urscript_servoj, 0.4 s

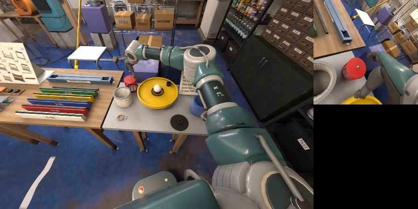R joints 93 19 -104 58 79 -49 34, 752 -45 152, -1 0 -100, 98 21 -1, 96, tips 15 -19 119, 21 112 120, 4 114 121, -12 114 117, -28 112 97. Torso joints 646. Base. Camera 126 -25 599, 57 -18 -80, -31 -95 0
servoj([1.6252, 0.3300, -1.8149, 1.0063, 1.3871, -0.8485, 0.5958])
rq_move(0)
set_thumb([0.015, -0.019, 0.119])
set_index([0.021, 0.112, 0.120])
set_middle([0.004, 0.114, 0.121])
set_ring([-0.012, 0.114, 0.117])
set_little([-0.028, 0.112, 0.097])
set_torso([0.646])
set_base([0.000, 0.000, 0.0000])

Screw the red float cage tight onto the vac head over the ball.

servoj([1.5814, 0.2202, -1.8075, 0.8377, 1.3754, -0.8335, 0.5927])
set_thumb([0.015, -0.020, 0.119])
set_index([0.021, 0.113, 0.120])
set_middle([0.005, 0.114, 0.121])
set_ring([-0.012, 0.115, 0.117])
